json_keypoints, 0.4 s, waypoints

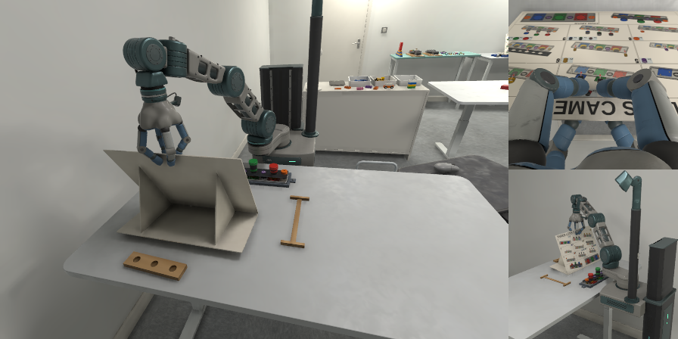R 642 -205 262, 5 -2 -100, 72 69 2, 27, tips 0 -21 155, 19 0 154, 0 25 155, -25 0 156. Base. Camera 1165 189 568, -82 -23 -52, -23 97 -7
{"arm": {"points": [636.1, -202.2, 381.5, 625.0, -221.0, 261.2, 658.8, -188.4, 262.1], "thumb": [0.0, -20.6, 154.6], "index": [18.9, 0.0, 153.6], "middle": [0.0, 25.3, 155.3], "ring": [-25.1, 0.0, 155.6]}, "base": [0.0, 0.0, 0.000]}

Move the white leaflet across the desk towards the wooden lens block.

{"arm": {"points": [645.6, -201.7, 375.2, 624.0, -235.6, 254.1, 685.7, -174.4, 257.2], "thumb": [0.0, -41.3, 157.1], "index": [41.8, 0.0, 157.7], "middle": [0.0, 44.1, 158.0], "ring": [-50.7, 0.0, 156.8]}}
